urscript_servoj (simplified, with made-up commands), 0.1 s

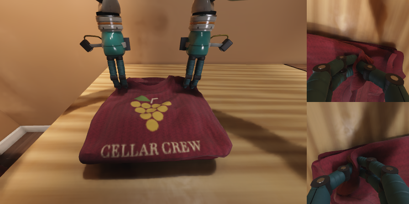R joints 78 40 -64 81 -99 92 64, 507 -119 86, -5 0 -100, -99 15 5, 0, tips 0 -12 146, 12 5 147, -12 3 147. L joints 82 40 -71 80 -95 87 64, 508 107 85, -5 -1 -100, 99 14 -5, 0, tips 0 5 142, 12 -9 145, -12 -8 145. Torso joints 482. Base. Head 0 38. Camera 194 0 249, 79 0 -62, 0 -100 0
right: servoj([1.3575, 0.6929, -1.1137, 1.4169, -1.7342, 1.6019, 1.1195])
right: rq_move(255)
right: set_thumb([0.000, -0.012, 0.146])
right: set_index([0.012, 0.005, 0.147])
right: set_middle([-0.012, 0.003, 0.147])
left: servoj([1.4335, 0.6944, -1.2342, 1.4000, -1.6504, 1.5132, 1.1228])
left: rq_move(255)
left: set_thumb([0.000, 0.005, 0.142])
left: set_index([0.012, -0.009, 0.145])
left: set_middle([-0.012, -0.008, 0.145])
set_torso([0.482])
set_base([0.000, 0.000, 0.0000])
set_head([0.0013, 0.6640])

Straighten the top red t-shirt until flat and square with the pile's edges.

right: servoj([1.3696, 0.6795, -1.1134, 1.3709, -1.7317, 1.6033, 1.0901])
right: set_thumb([0.000, 0.017, 0.129])
right: set_index([0.012, -0.016, 0.135])
right: set_middle([-0.012, -0.019, 0.134])
left: servoj([1.4446, 0.6796, -1.2322, 1.3549, -1.6455, 1.5185, 1.0953])
left: set_thumb([0.000, -0.012, 0.132])
left: set_index([0.012, 0.008, 0.137])
left: set_middle([-0.012, 0.008, 0.137])
